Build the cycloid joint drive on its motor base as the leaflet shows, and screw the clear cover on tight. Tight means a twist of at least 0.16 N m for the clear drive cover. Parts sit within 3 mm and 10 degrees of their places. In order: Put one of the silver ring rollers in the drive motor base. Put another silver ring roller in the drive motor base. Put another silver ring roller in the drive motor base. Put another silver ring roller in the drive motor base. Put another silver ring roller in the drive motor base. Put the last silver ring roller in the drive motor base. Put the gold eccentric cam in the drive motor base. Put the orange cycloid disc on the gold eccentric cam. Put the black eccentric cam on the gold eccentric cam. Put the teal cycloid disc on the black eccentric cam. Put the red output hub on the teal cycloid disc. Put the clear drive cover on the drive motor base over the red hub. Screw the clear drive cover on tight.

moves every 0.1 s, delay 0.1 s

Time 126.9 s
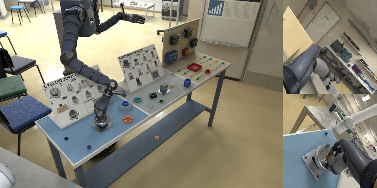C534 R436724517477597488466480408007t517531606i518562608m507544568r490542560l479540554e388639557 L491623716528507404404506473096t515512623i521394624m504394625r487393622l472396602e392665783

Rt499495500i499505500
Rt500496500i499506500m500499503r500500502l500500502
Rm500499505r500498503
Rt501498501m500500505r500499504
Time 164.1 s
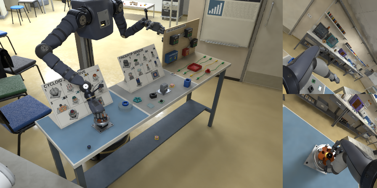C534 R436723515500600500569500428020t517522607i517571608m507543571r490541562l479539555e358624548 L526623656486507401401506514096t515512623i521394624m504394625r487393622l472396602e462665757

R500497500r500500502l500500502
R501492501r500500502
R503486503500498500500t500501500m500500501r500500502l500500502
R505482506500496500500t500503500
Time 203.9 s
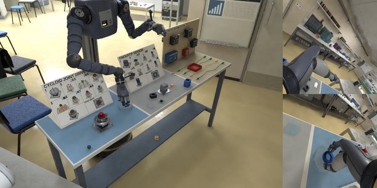C534 R472727564500600500534500406049t515516624i524580625m506580625r490540566l479539560e396644561 L528623645471507405405506530096t515512623i521394624m504394625r487393622l472396602e481665755

Rt500508499i500497499m500497499r500500498l500500498
Rt501514497i499496499m500495498r500500497l501500497
Rt501516497i499493499m500493498
Rt501516497i499491499m500491498r500500497l501501497
Ri499490499m500490498r500500497
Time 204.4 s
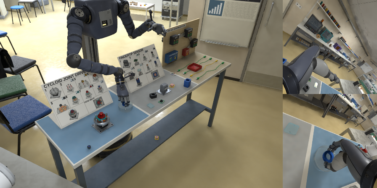C534 R472727564500600500534500406042t515521624i524577625m506577625r490540564l479539557e396644561 L528623644471507405405506530096t515512623i521394624m504394625r487393622l472396602e481665755

Rl501501498
Rr500500497l500500498
hold
R500499500r500500497l500500498
R500494500
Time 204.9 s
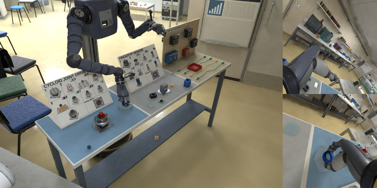C534 R472727564500600500534500406041t515520624i524576625m506576625r490540559l479540554e396644561 L528623645471507405405506530096t515512623i521394624m504394625r487393622l472396602e481665755

R499488500t501517497m500492499r500501498l500501498e499492495
R499482500
R499477499501499500500
R498468496501496500500m500492498r499501499l500501499
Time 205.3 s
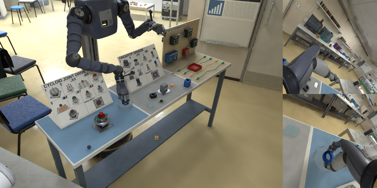C534 R472723564500600500534500406041t515520624i524576625m506576625r490541557l478541552e395642559 L528623644471507405405506530096t515512623i521394624m504394625r487393622l472396602e481665755

R493460491500493500500
R484458480500490500500e470466483
R475461468500487500500r500502499e459459484
R468470459500485500500e450459490
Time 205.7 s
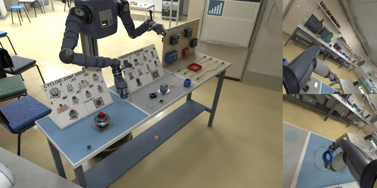C534 R469706559500600500543500410041t515520624i524576625m506576626r490541557l478542551e386631553 L528623645471507405405506530096t515512623i521394624m504394625r487393622l472396602e481665755

R464480454501485500500e449461497
R463485451501485500500
R464488452500485500500
R467490455500486499500
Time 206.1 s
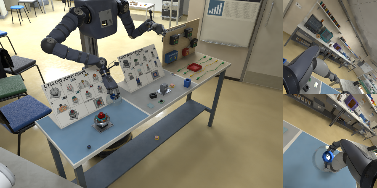C534 R452696537499600500565501424041t515520624i524576625m506576626r490543556l478542551e361611552 L528623644471507405405506530096t515512623i521394624m504394625r487393622l472396602e481665755

R470493459500489499500
R474498466500492500500
R479504473500494500500
R488510483
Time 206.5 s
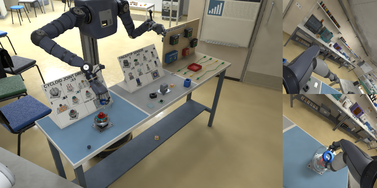C534 R441694521500600501575501434041t515520624i524576625m506576625r490543556l478542551e354606554 L528623645471507405405506530096t515512623i521394624m504394625r487393622l472396602e481665755

R495513492499499500500
R499509498
R499503500
R500500501500500500500
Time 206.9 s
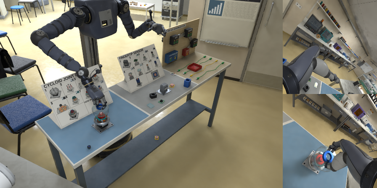C534 R437698516500600500577500436041t515520624i524576625m506576625r490543556l478542551e354607554 L528623644471507405405506530096t515512623i521394624m504394625r487393622l472396602e481665755

R500499501
hold
R500500500
R501506500
